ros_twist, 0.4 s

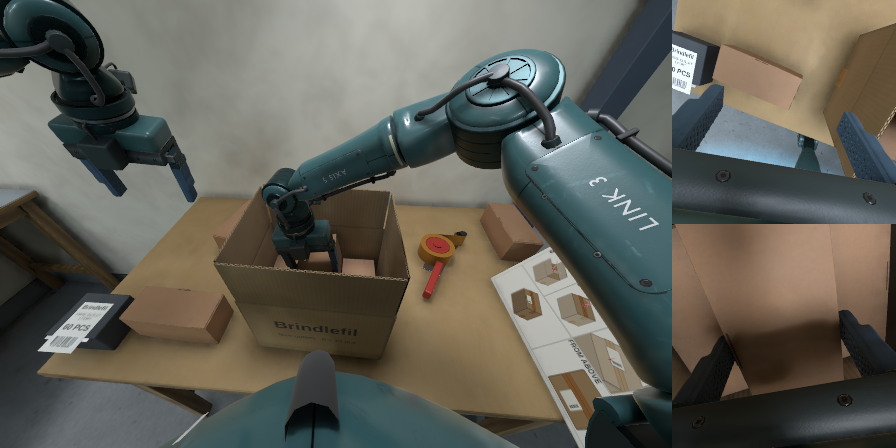R 441 20 182, -2 -18 -98, -15 -97 18, 88. L 451 272 394, 18 14 -97, -1 -99 -14, 100. Base. Head -4 41. Camera 114 -6 596, 75 -5 -66, -7 -100 0

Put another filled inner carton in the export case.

right_twist: {linear: {x: -0.004, y: -0.022, z: -0.109}, angular: {x: 0.41, y: -0.06, z: 0.01}}
right_gripper: {position: 0.076}
left_twist: {linear: {x: 0.000, y: 0.000, z: 0.000}, angular: {x: 0.00, y: 0.00, z: 0.00}}
left_gripper: {position: 0.100}
cmd_vel: {linear: {x: 0.000, y: 0.000}, angular: {z: 0.000}}
head: {pan: 0.00, tilt: 0.00}
